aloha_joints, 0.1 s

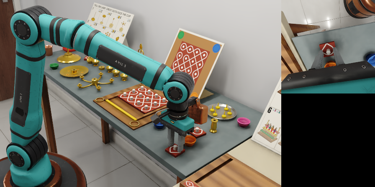R joints 52 9 101 0 70 -64, 476 -532 28, 0 0 -100, -20 98 0, 32. Camera -83 -1249 703, 45 76 -46, 86 -51 0
[0.909, 0.161, 1.759, 0.003, 1.216, -1.109, 0.29]

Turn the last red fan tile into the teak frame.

[0.910, 0.161, 1.763, 0.003, 1.212, -1.110, 0.29]
